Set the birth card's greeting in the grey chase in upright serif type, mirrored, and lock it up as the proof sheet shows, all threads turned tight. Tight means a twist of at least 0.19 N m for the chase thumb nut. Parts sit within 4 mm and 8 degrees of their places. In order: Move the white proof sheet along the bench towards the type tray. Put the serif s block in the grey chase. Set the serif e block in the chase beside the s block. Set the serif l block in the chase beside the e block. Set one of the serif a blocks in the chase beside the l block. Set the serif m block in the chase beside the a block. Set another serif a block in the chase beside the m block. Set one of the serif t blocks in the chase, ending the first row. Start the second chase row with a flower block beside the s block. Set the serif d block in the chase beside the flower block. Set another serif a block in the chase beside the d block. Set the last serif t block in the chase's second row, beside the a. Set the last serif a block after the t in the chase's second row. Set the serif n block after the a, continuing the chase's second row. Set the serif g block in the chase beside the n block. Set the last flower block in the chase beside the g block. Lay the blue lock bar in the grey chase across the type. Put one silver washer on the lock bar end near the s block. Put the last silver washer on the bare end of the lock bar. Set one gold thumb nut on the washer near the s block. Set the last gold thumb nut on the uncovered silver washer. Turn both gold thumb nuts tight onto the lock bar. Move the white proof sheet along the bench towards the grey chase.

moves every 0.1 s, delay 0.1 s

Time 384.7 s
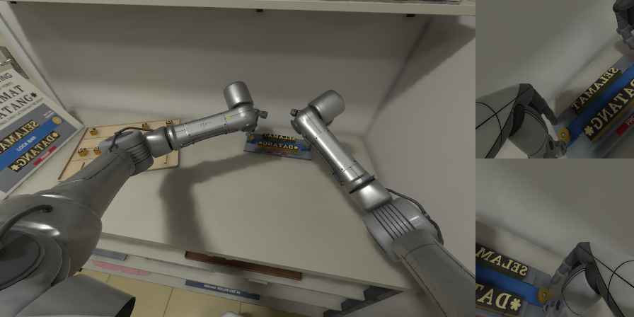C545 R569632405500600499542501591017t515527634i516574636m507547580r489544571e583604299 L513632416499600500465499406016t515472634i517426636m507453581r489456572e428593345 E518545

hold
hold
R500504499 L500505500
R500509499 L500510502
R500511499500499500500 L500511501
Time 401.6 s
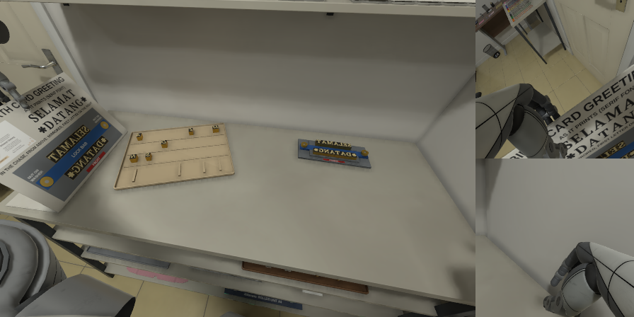C545 R650617299510591541596481519009t516533634i517568635m507547580r489543572e611636209 L331586391537593494592463487035t514475634i525423635m507424636r489457572e365528304 E518545

hold
L500497498
hold
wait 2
L501499499t501497500i500503500m500504500
Lt501495500i500505500m500506500
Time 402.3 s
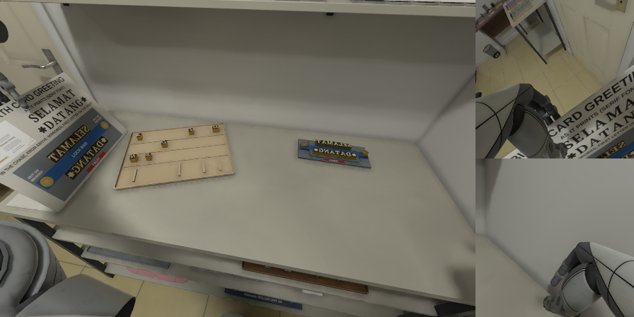C545 R650617299510591541596481519009t516533634i517568635m507547580r489543572e611636209 L331585391537593494592463487035t514475634i525423635m507424636r489457572e365528304 E518545

Li500505500
Lt501496500i500505500m500506500
Lt501496500i500505500m500506500
Li500505500m500506500
Lt501497500i500505500m500506500
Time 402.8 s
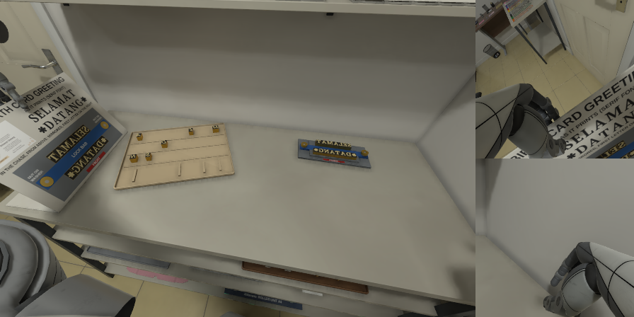C545 R650617299510591541596481519009t516533634i517568635m507547580r489543572e611636209 L331585391537593494592463487020t515468634i525431636m507433636r489457572e365528304 E518545

Lt501496500i500505500m500506500
Li500505500m500506500
Lt501496501i500506500m500506500
Lt501496501i500506500m500505500
Lt501495500i500506500
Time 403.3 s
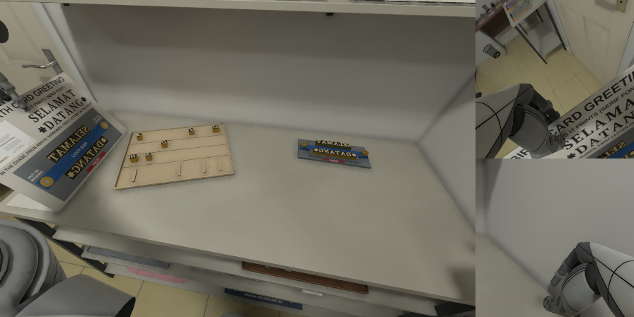C545 R650617299510591541596481519009t516533634i517568635m507547580r489543572e611636209 L331585391537593494592463487006t516463635i525439636m507443636r489457572e365528304 E518545

Lt501493500i500505500
Lt500497499i500501499m500502499
Lt502482493i498508496m499510495r500500498
Lt504467483i496516492m498518489r500500497
Lt506457475i495521489m497523485r500500497
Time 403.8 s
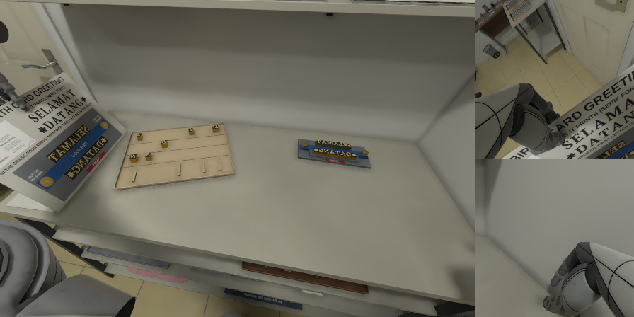C545 R650617299510591541596481519009t516533634i517568635m507547580r489543572e611636209 L331585391537593494592463487000t517459634i525444635m507445636r489457571e365528304 E518545

Lt506458476r500500497
L505496498501499501500t505459476r500500497
L512492497501499504500t505459476r500500497
R501500499501500500500 L521487495501500507500t505459476r500500497
L530484494501500509500t505459476r500499497
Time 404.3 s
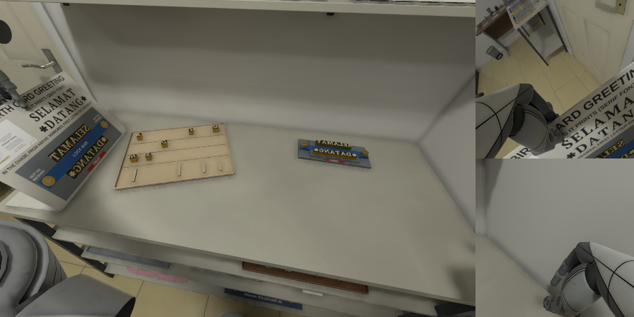C545 R650617299510591541596481519009t516533634i517568635m507547580r489543572e611636209 L334584390533594495593466487000t517457634i524444635m507445636r489457566e365527302 E518545

R501500498 L533480494501500510500t505459476r500499497
L531476495501500509500t505459476r500499497
L523471496501500506500t505459476i496521489
L512466497t505459476r500499498
L504465498500500500500t505459476
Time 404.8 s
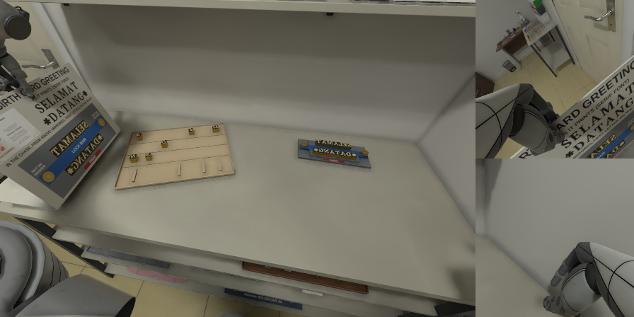C545 R650617299510590541596481519009t516533634i517568635m507547580r489543572e610636209 L347573388518598498597482487000t517458634i524444635m507446635r489455561e362524295 E518545

L501469499t505459476r500498499
L500477499t504459476
Lt504459476
Lt504459477
L501498498t504459476
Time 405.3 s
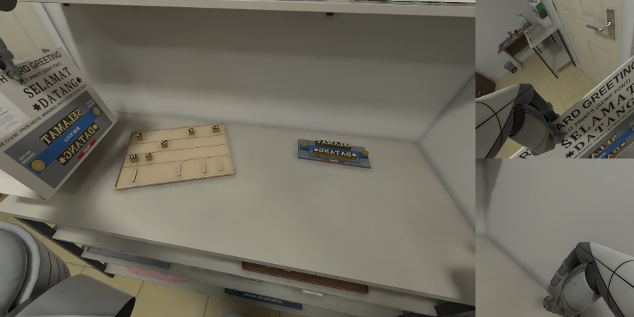C545 R650617299510590542596481519009t516533634i517568635m507547580r489543572e611636209 L348562388519598498597481487000t517458634i524444635m507446635r489453560e363523297 E518545

Lt504459476
L506497497500501500500t504459477
L515497496500503500500t504459477i496520490
L522497494500504500500t504459477
L527498493500505500500t504459477
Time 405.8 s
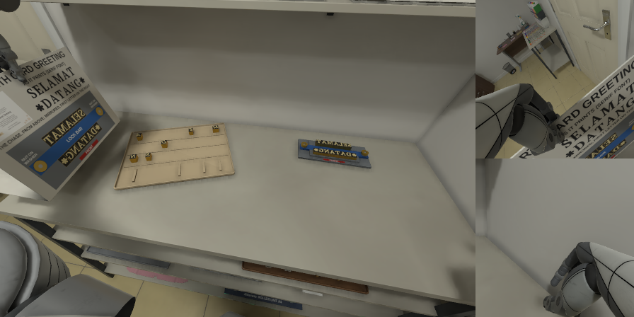C545 R650617299510590542596481519009t516533634i517568635m507547580r489543572e611637209 L352562388518598497597482484000t517458634i524444635m507446635r489453560e363523296 E518545

L531498492500506500500t504459477
L535498491500507500500t503459476i496521489
L540498491500508499500t503459477
L544498490499509499500t503459477
L548497488499510499500t503459477
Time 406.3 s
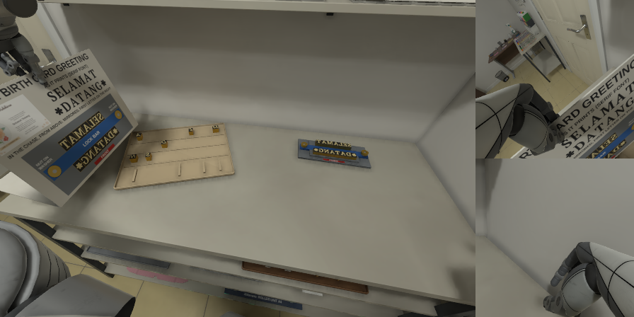C545 R650617299510590542596481519009t516533634i517568635m507547580r489543572e611636209 L370562384517598495594482472000t517458634i525444635m507446635r489453560e362523293 E518545

L553497487499511499500t503459477
L558497487500512499500t503459477
L562498486500512499500t503459477i496520490
L565498485499513499500t503459477
L568498485499514499500t503459477e512493521
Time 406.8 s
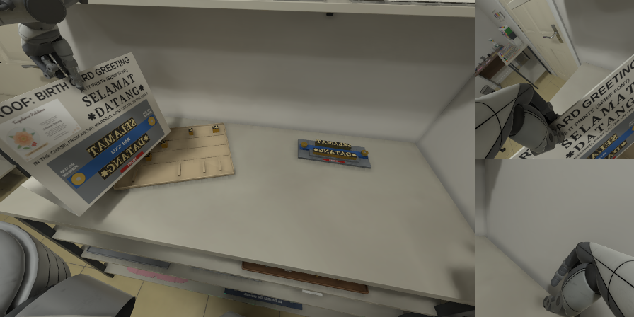C545 R650617299510590542596481519009t516533634i517568635m507547580r489543572e611636209 L399562377516598492587482453000t517458634i524444635m507446635r489453560e363522295 E518545

L570498485499514499500t503459477
L571497484499514499500t502459477
L570498484499514499500t502459477
L571498484499515499500t502459477
L571498484499515499500t502459477e532490537
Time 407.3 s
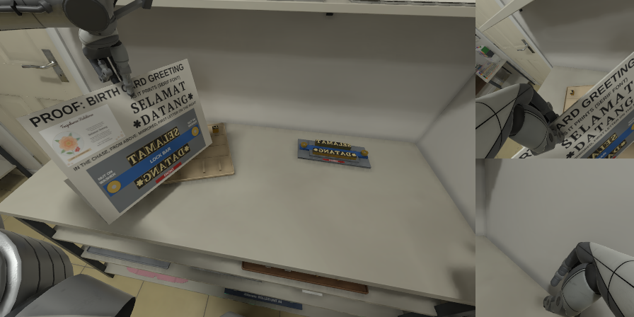C545 R650617299510590541596481519009t516533634i517568635m507547580r489543572e610637209 L435562369513598488572482433000t517458634i524444635m507446635r489453560e371519308 E518545

L571498484500514499500t502459477e537488537
L571498484500514499500t502459477e542489538
L571498484499514499500t502460477e547490538
L571499484499514499500t502460477e551489535
L571498484499515499500t502460477
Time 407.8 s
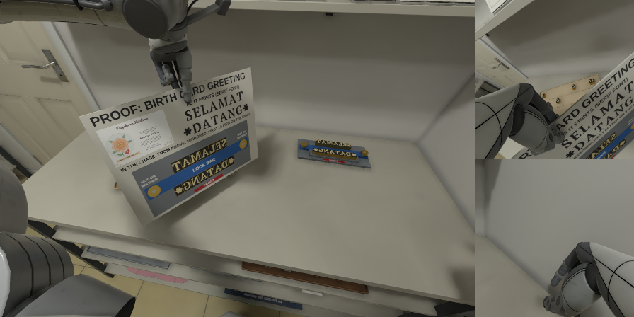C545 R650617299510590541596481519009t516533634i517568635m507547580r489543572e610636209 L472562361509598485552482417000t517458634i524444635m507446635r489453560e390513328 E518545

L571498484499515499500t501460477
L571498484500514499500t501460477
L570499484500514499500t501460477
L570499483500514499500t501460477
L570498484500514499500t501460477e563497512
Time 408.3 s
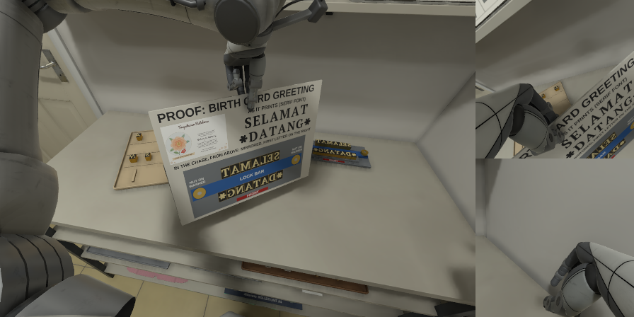C545 R650617299510590541596481519009t516533634i517568635m507547580r489543572e610636209 L509562353504598482529482406000t517458634i524444635m507446635r489453560e421509342 E518545

L570498484500515499500t501460477i496520490e563498507
L569499484500515499500t501460477e563501504
L569499484500514498500t501460477e563504500
L569499484500514498500t501459477i495517492e562505496
L569499484500514498500t501459477e561507492
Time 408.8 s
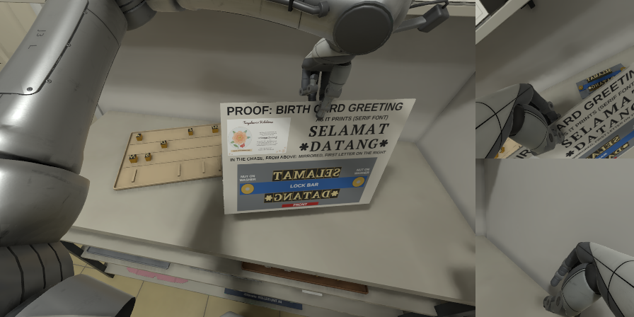C545 R649617299510590542596481519009t516533634i517568635m507547580r489543572e610636209 L545562345499598481504481402000t517458634i526445635m507446635r489453560e455508345 E518545

L567498484500514499500t501459477i495518491m497522485e559507488
L564499485500513499500t500460477i497522488e556509485
L557504487500511498500t500460477i497523488m497520486e549511485
L548514489501510498500t500460477i495520490e541515487
L533526492501507498500t500460477i495517492m497522485e529519493
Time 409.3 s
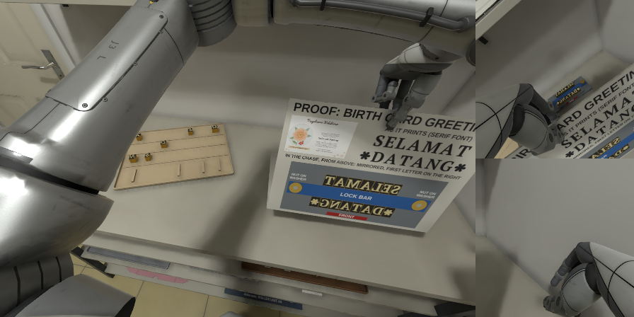C545 R649617299510590542596481519009t516533634i517568635m507547580r489543572e609636209 L578564338495598481481481404000t517458634i526445635m507445635r489453560e484512339 E518545

L516536496t500460477e516523501
L505535506498501499500t500460477i496518491e507524506
L503527519494501500500t500460478e505523506
L505517526492500501500t500460477i496519490
L506512527492500502500t499461478i497522489
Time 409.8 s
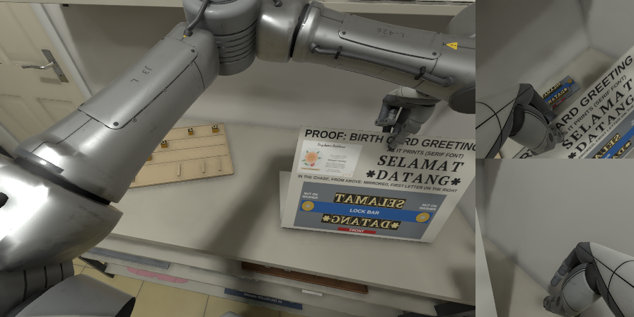C545 R649617299510590542596481519009t516533634i517568635m507547580r489543572e610636209 L586580341494597476476476406000t517457634i522443635m507446635r489453560e493522338 E518545

L505510523493500502500t499461478
L503508518494500501500t499461478i496519491
L501507514495500500500t499460478i495518491
L501505510497500500500t499461478
L500502506t499461478
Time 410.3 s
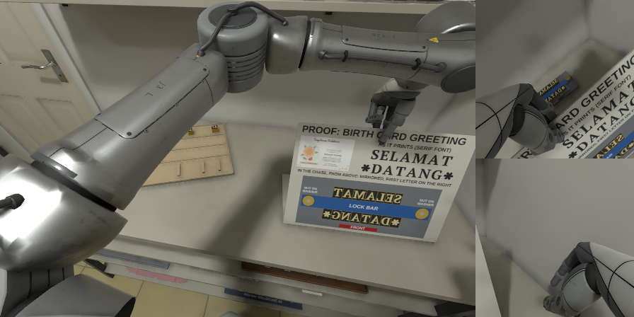C545 R649617299510590542596481519009t516533634i517568635m507547580r489543572e609636209 L589585352491593464477463410000t517457634i527444635m507446635r489453560e496530338 E518545

L499500502500500500500t499460477i494516492
L498499499500500500500t499460477i493515493
Lt499460477i492514493
Lt499460477
Lt499461479i494519491
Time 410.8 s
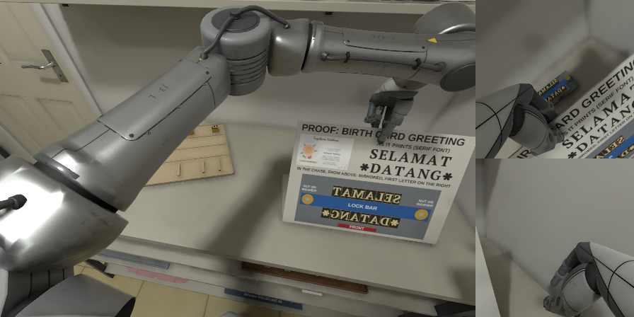C545 R649617299510590542596481519009t516533634i517568635m507547580r489543572e609636209 L589585353491593464477463410000t517457633i526443635m507445635r489453560e497531338 E518545

L498499500t499461479
L497500501t499461479
L496500501t499461478
Lt499461478
Lt499461478
Lt499461478
Lt499461478
Lt498477490i497511495m498513492
Lt500498499i500501499m500501499
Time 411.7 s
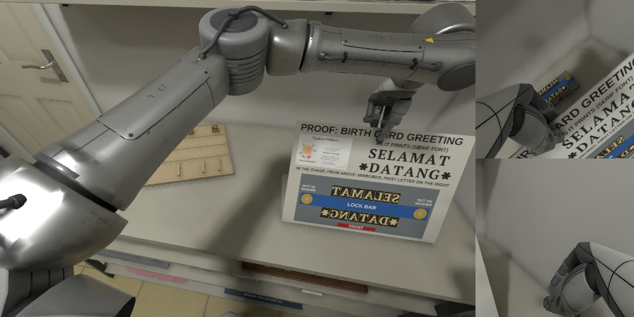C545 R649617299510590542596481519009t516533634i517568635m507547580r489543572e609636209 L589585353491593464477463410000t517457633i526444635m507445635r489453560e497531339 E518545

Lt500501500i500499500m499500500
Lm498499500
Lt500500499i499499500
Li500499500m500499500
Lt500503500i500495500m500495500
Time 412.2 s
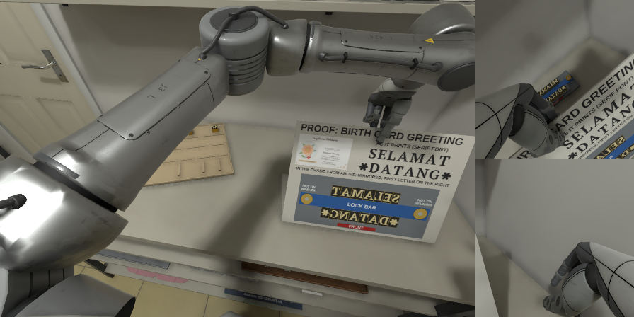C545 R649617299510590542596481519009t516533634i517568635m507547580r489543572e609636209 L589586353491593464477463410001t517460634i526442635m507444636r489453560e497531339 E518545

Lt499507500i500492500m500488499r500502505
Lt498512501i500489500m500487500
Lt498511500i500489500m500488500r500501506
Lt498509500i500490500m500491500r500501506
Lt499504500r500501505
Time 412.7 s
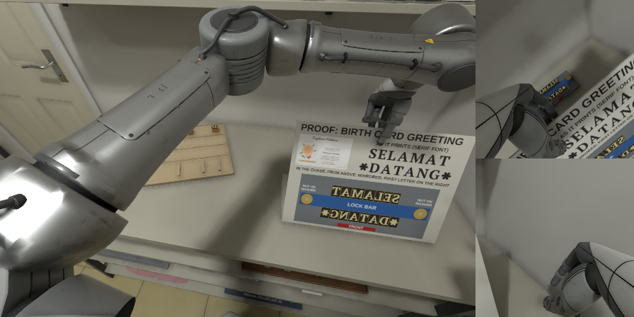C545 R649617299510590542596481519009t516533634i517568635m507547580r489543572e609636209 L589586353491593464477463410027t515472634i526429635m507428635r489455566e497531339 E518545

Lt500501500r500501504
hold
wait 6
L499495501
L500488505
L501478507501500500500
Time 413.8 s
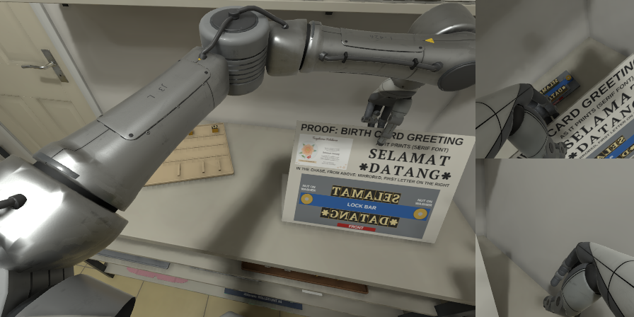C545 R649617299510590542596481519009t516533634i517568635m507547580r489543572e609636209 L589585353491593464477463410034t515474634i526424635m507424635r489456571e497531338 E518545

L500467505504500499500
L497459494510500497500e495472495
L492457474518500496500
L483460462521500495500
L472465462520501495500
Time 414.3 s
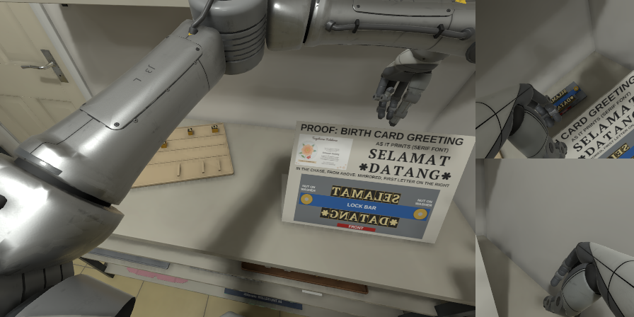C545 R649617299510590542596481519009t516533634i517568635m507547580r489543572e609636209 L588569352494597478477477406034t515474634i526424635m507424635r489456571e494519336 E518545

L460475473515503496500
L450487488507504498500
L443496500502504500500e448493516
L441500505500504501500e445497515
L441500505499505501500e444501513
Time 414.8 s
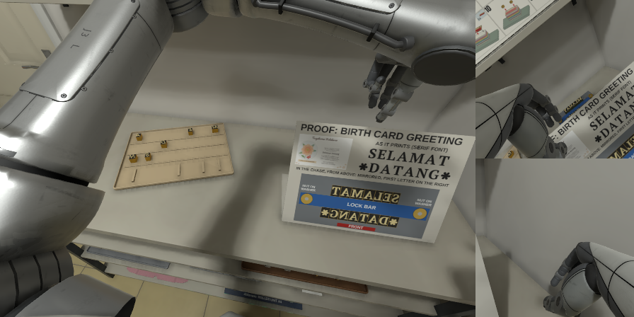C545 R649617299509590542596481519009t516533634i517568635m507547580r489543572e609636209 L568558342501600501471501404034t515474634i526424635m507424635r489456571e472507341 E518545

L442500504499505501500e442504511
L442501504499504501500e442505507
L441502505499504502500e439506503
L443501505499505502500e440506498
L446500505499504501500
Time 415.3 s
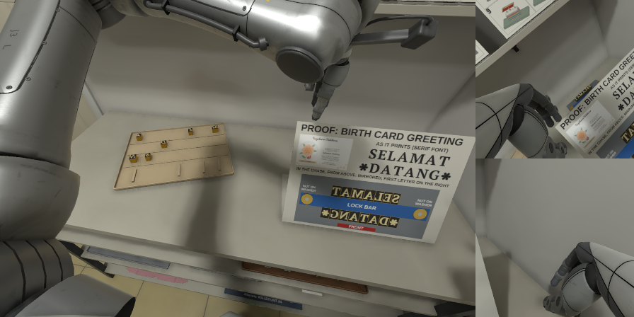C545 R649617299509590542596481519009t516533634i517568635m507547580r489543572e610637209 L538558345501600501463502407034t515474634i526424635m507424635r489456571e441508346 E518545

L453500504499503501500
L463500503499503501500
L476501502
L488500501
hold
